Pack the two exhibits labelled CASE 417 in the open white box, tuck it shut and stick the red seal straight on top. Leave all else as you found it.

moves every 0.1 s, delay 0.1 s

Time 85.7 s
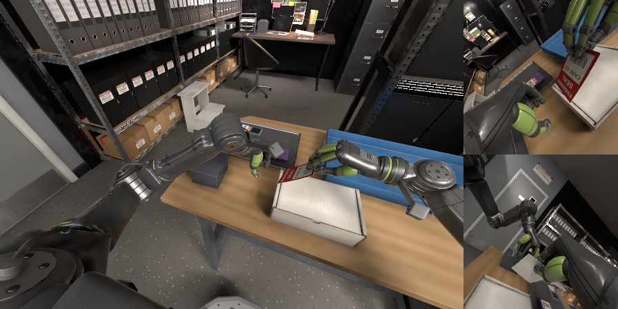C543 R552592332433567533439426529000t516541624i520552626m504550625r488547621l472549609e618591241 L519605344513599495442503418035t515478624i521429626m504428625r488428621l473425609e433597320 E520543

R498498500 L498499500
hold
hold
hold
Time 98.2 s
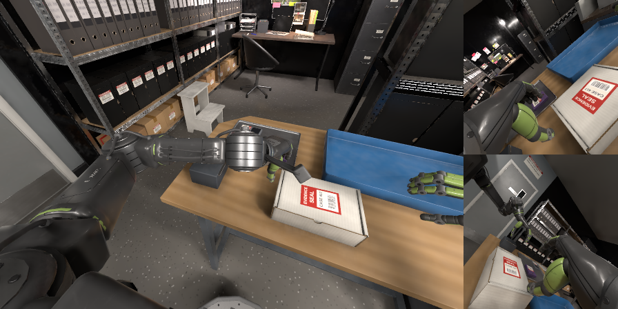C543 R604592305441567544444426538070t515504624i521589625m504589625r487590622l472592608e622591209 L531596338522596519444528422071t515496624i521411626m504410626r487410622l473408608e434577329 E520543

hold
hold
hold
hold
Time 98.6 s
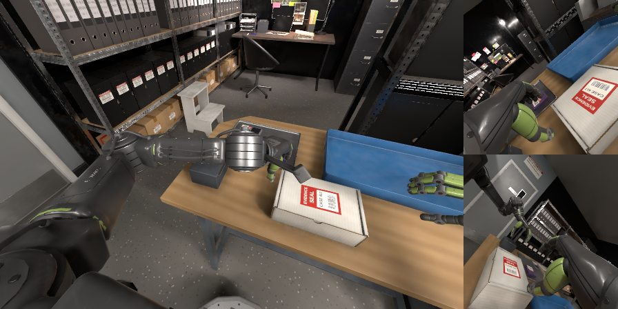C543 R604592305441567544444426538070t515504624i521589625m504589625r487590622l472592608e622591209 L531596338522596519444528422071t515496624i521411626m504410626r487410622l473408608e434577329 E520543

done
